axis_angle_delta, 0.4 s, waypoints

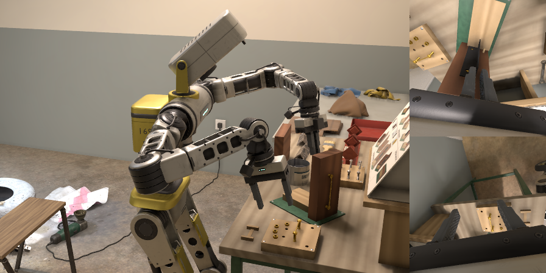R 385 -359 1051, 30 0 -95, -95 13 -30, 72. L 480 79 1039, 20 -17 -96, 66 75 0, 10. Base. Camera 477 -1584 1667, -21 92 -33, 97 22 0

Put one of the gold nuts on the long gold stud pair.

right position: 0.0 0.0 0.0
left position: -0.8 -0.2 0.3; rotation: -0.67 0.02 -0.74 0.7; gripper: 1.0
